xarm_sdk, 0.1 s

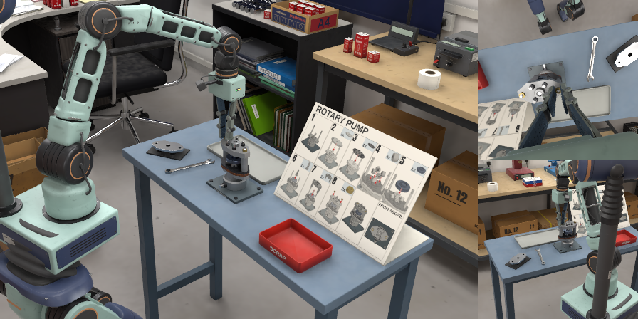R 482 -167 173, 0 0 -100, 16 99 0, 13. Base. Camera -782 -1147 981, 70 52 -49, 60 -80 2
arm.set_servo_cartesian([482.1, -167.2, 172.8, 179.8, 0.0, 171.1])
arm.set_gripper_position(79)
base.move(0.0, 0.0, 0.0)

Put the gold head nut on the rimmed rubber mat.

arm.set_servo_cartesian([481.8, -166.7, 172.8, 179.8, 0.0, 188.6])
arm.set_gripper_position(41)
base.move(-0.1, 0.2, 0.0)
